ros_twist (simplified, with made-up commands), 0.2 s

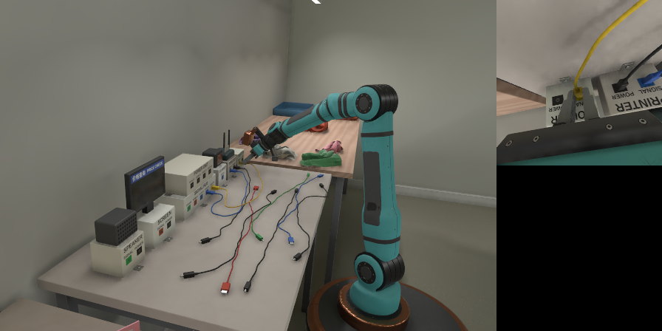R 796 -167 49, 67 22 -71, -31 95 0, 14. Camera -219 1263 602, 54 -78 -31, -81 -58 4

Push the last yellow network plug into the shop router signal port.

twist: {linear: {x: 0.020, y: 0.006, z: 0.001}, angular: {x: 0.00, y: 0.00, z: 0.00}}
gripper: {position: 0.000}
